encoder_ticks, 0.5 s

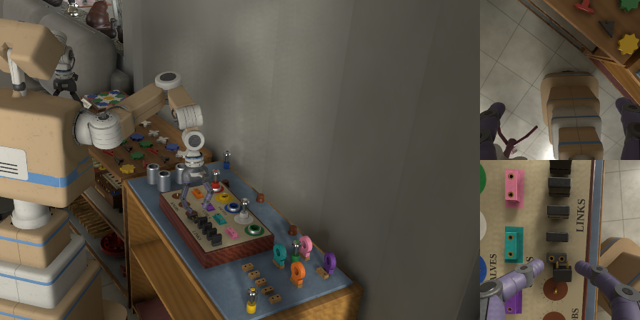R joints 107 16 86 134 70 6 -15, 101 -560 132, -15 -13 -98, -67 74 0, 36, tips 0 -27 146, 0 25 147. L joints 132 -3 -113 80 -73 42 -99, 404 70 255, 0 0 -100, 0 -100 0, 126, tips 0 75 146, 0 -74 147. Torso joints 396. Base. Camera -1322 -980 1079, 87 18 -46, 23 -97 6
3265,2235,3029,3574,2841,2121,1875,36,0,-27,146,0,25,147,3551,2019,764,2958,1216,2530,921,126,0,75,146,0,-74,147,396,0,0,2048

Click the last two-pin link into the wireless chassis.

3244,2241,3059,3570,2839,2092,1885,33,0,-25,146,0,24,147,3551,2019,764,2959,1217,2529,922,126,0,75,146,0,-74,147,396,0,0,2048
